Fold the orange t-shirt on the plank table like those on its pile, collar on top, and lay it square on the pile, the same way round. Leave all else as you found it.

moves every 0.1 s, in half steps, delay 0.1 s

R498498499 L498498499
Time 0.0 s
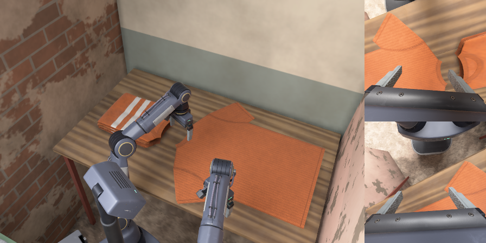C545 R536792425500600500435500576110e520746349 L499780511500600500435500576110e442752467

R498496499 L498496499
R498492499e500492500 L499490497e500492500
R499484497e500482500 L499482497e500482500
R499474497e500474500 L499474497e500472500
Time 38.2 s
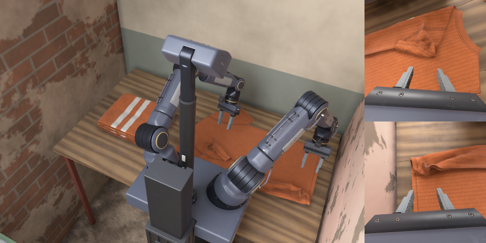C545 R646811482480589459410500544050e616702471 L553810548480589460435519574055e503716546

R474502464513500493500 L472506455514506491500
R474502464513500493497 L472508455513506489500
R474500464513500493500 L473508454513504489500
R475502466512500495500 L474508455512504490500
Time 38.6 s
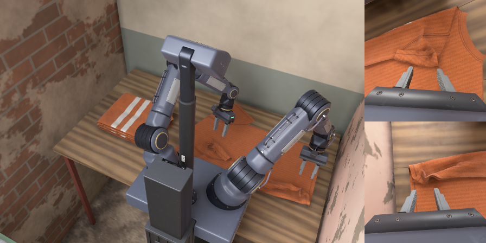C545 R640812474485593468410500544041e613694462 L547812538485594470440515579055e497705542

R476504464512500495500 L474510455513506493500
R476506464512500495500 L473514454510504494500
R477508463509500496500 L469516447508502493500
R477512463506500497500 L468520445507502495500
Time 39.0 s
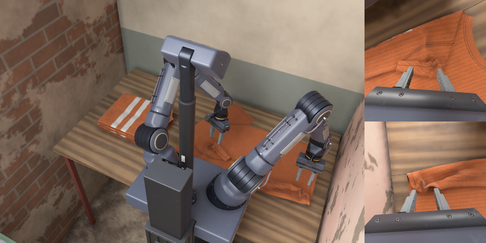C545 R635813467488597477410500544041e611689455 L541815528490597479444511582055e495699537

R476518464506500497500 L472524446506504497500
R478520468506500497500 L474526455506504497500
R486520479506500497500 L481526467506502497500
R490522488506500497500 L488530480506502497500
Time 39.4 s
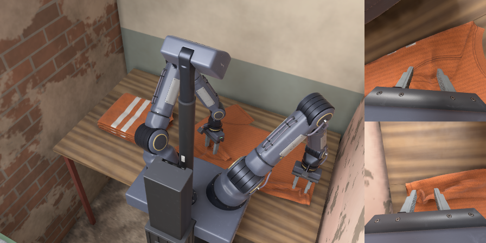C545 R631817460491598481410500544041e611688451 L536819518492598484446509584055e499695532

R496524495 L497536494
R499524502 L503540499
R502522505 L507530504
R503518506 L507518504
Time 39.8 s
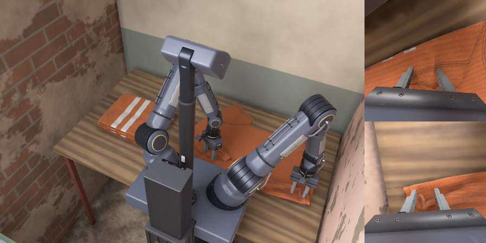C545 R630822458492598484410500544041e614690453 L534826515494599488447507584055e506699531

R505512507 L512508507
R506508510500500500504 L519502510
R508508515 L525500518
R510506519501500498506 L527500521500500500503e499516515
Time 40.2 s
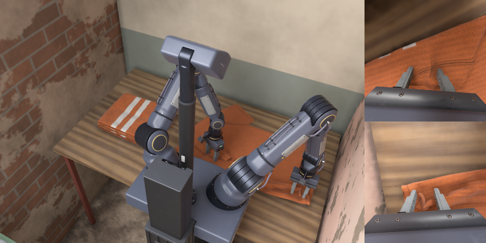C545 R632826460492598484410500544041e616694455 L538830517494599487447507584055e509702532

R512504520 L531500523e499518515
R512504520500500500508 L532500524501500498504e502516513
R512504520 L532498524
R512504520 L532500524
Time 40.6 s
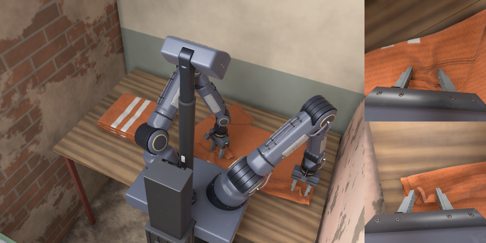C545 R635828464492598484410500544049e617696458 L545830522494599488447507584059e509705535

R512502520 L530500520
R510500519 L526498519
R505500512 L515500510
R501500503500500500503
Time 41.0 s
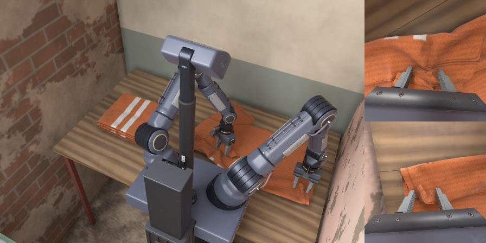C545 R638828469492598484410500544049e619698460 L552830527494599488447507584059e510708537

hold
hold
hold
R498498499501500498497
